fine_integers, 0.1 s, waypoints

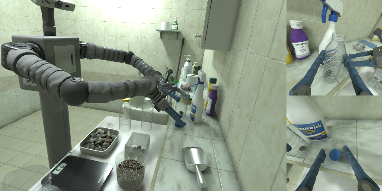R 759 -49 30, 70 19 -69, 26 -96 0, 64. L 761 83 108, 72 -65 -23, -67 -74 1, 61. Camera 724 -891 430, -18 93 -32, 98 21 6
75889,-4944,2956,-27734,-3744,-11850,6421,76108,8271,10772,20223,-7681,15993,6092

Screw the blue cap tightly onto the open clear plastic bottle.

75994,-4899,2592,-27669,-3698,-11851,6421,76092,8255,10779,20224,-7685,15988,5800
